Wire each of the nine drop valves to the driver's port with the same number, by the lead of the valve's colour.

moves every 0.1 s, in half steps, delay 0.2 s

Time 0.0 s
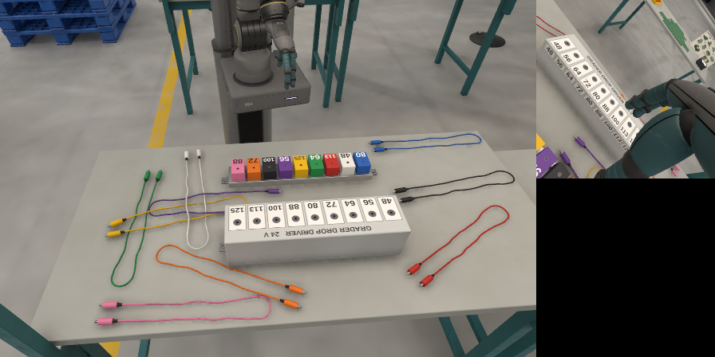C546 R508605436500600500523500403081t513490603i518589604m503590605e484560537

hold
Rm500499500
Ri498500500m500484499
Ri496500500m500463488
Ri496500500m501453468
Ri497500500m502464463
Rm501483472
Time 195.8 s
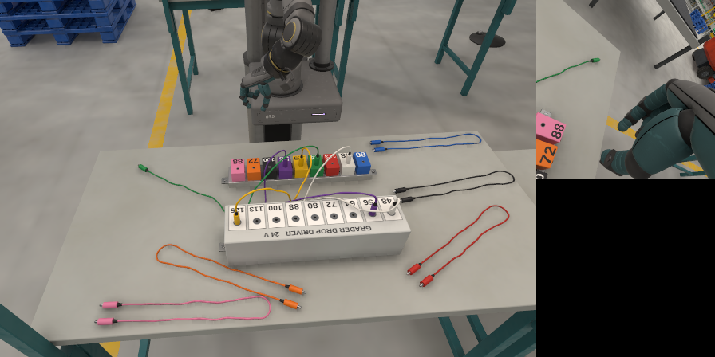C546 R486624431502599511403500523014t513521604i513558605m506536562e508551497

R372504499526454500500
R374510499526454502500
R374518499526454504500
R376526499526454506500
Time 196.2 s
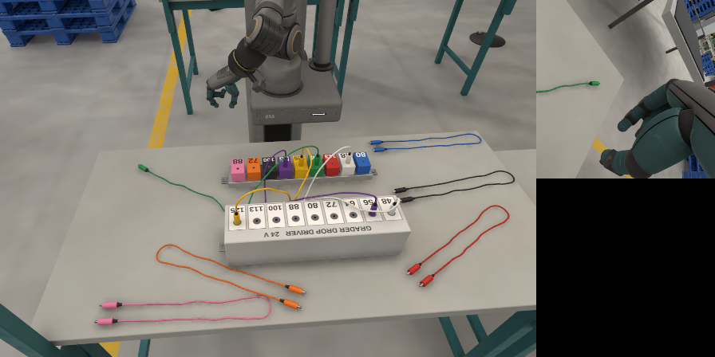C546 R466624432499597525400499499014t513521604i513558605m506536562e505551495

R380536500526454508500
R384546500524454508500
R388558498523454510500
R396570499523454510500
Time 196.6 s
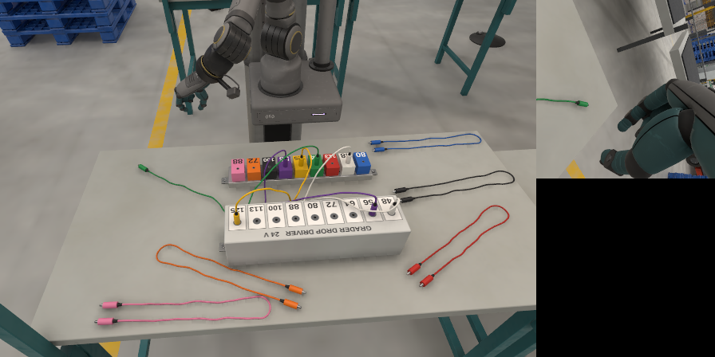C546 R447627432489592537403498475014t513521604i513558605m506536562e500552491

R404582499523452512500
R416592500523452514500
R424602501521454515500e445532458
R434608499519454517500
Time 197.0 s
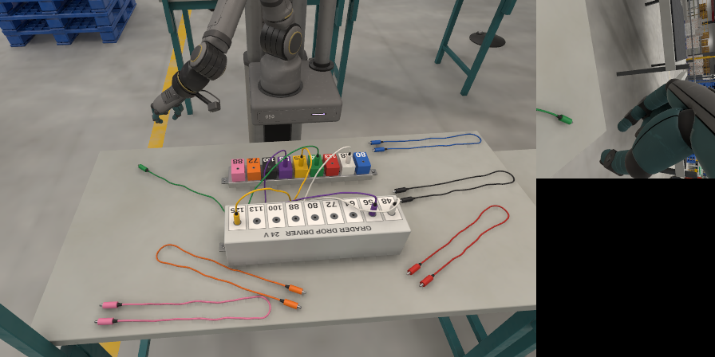C546 R432636433477587544411498455014t513521604i513558605m506536562e495554487

R438612500519454517500
R444616500517454517500
R450618501515456517500
R464608500511464513500
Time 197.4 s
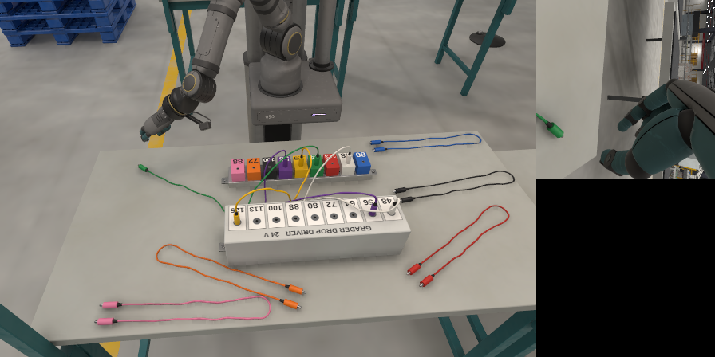C546 R418653433456578545426498432014t513521604i513558605m506536562e484562478

R476592498507474511500
R488560499
hold
hold
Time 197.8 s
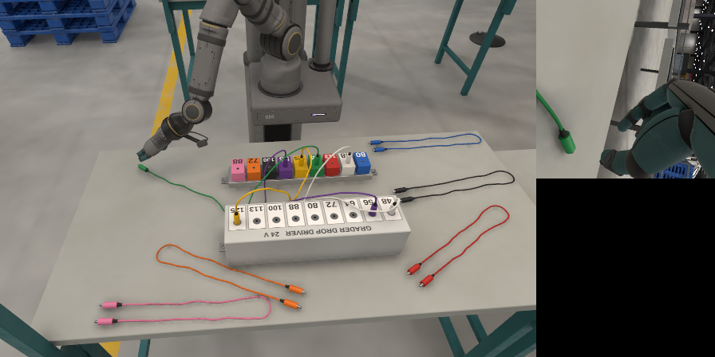C546 R412668433444571541439498421014t513521604i513558605m506536562e478568472

hold
hold
R500500498
R498502500t500502500i500498500
